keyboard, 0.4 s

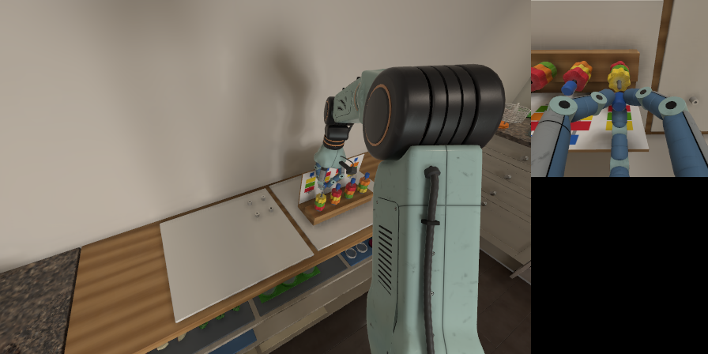R 196 487 559, 0 100 -1, -100 0 6, 11, tips 0 -14 146, 12 6 146, -11 6 146. Base. Head -27 39. Camera 662, 0 63 77, 100 0 0

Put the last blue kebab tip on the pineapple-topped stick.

> a1 f10 x11
